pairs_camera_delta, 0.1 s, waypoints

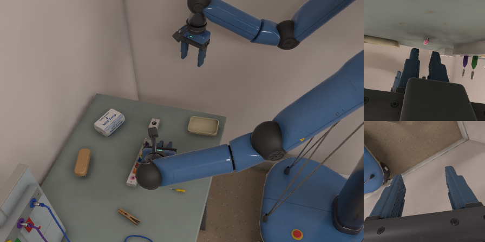R 38 -227 1312, -7 67 74, -82 -46 34, 60. L -52 81 1154, 14 -26 95, -99 -11 12, 18. Camera 955, -2 -66 -75

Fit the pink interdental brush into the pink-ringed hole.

R: position x=+0 y=+0 z=+0 | L: position x=+1 y=+2 z=+13 rotation rx=-0.9 ry=-0.1 rz=+0.2
